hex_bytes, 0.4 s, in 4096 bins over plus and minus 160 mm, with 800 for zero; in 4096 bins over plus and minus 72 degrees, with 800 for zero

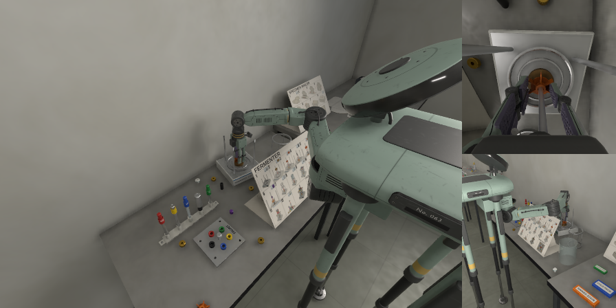R 12 766 951, 0 100 0, -52 0 85, 39. Base. Camera 862, -3 61 79, 100 4 0

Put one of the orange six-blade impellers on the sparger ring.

7F780580080380A8017C2800800800
